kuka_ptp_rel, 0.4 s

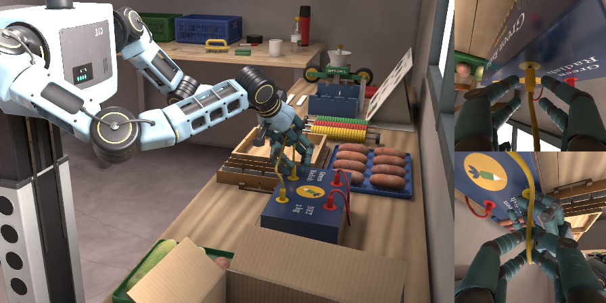R joints 57 1 -49 68 -119 66 63, 579 131 232, 22 67 -71, -95 31 0, 0, tips 19 -5 129, 19 4 131, -19 5 130, -19 -4 130. L joints 25 29 -21 88 -115 61 52, 599 148 147, 47 -61 -63, 79 62 -1, 29, tips 18 22 131, 19 -23 131, -19 -22 131, -19 21 131. Torso joints 766. Base. Camera 801 -989 635, -30 88 -37, 95 32 0

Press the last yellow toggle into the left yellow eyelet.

L: PTP_REL {A1 0.66, A2 0.74, A3 -0.63, A4 0.83, A5 -1.19, A6 1.77, A7 1.89}
L: GRIP(25.7)
L: SET_thumb({thumb_x 0.4, thumb_y -1.4, thumb_z -0.6})
L: SET_middle({middle_x 0.0, middle_y 1.3, middle_z 0.1})
